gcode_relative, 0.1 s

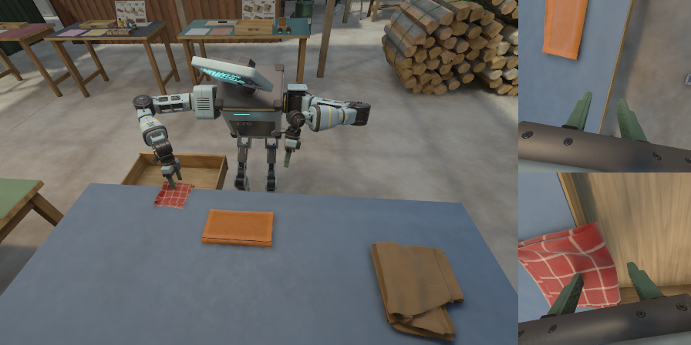R 476 -370 815, 21 11 -97, -98 2 -21, 69. L 449 201 962, 43 -15 -89, -90 1 -43, 39. Base. Camera 1259 178 1736, -69 -9 -72, -9 99 -4

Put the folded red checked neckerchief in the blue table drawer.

T1 G91 G1 X-1.1 Y0.0 Z-2.4 A-0.1 B-4.0 C0.2 S68.8
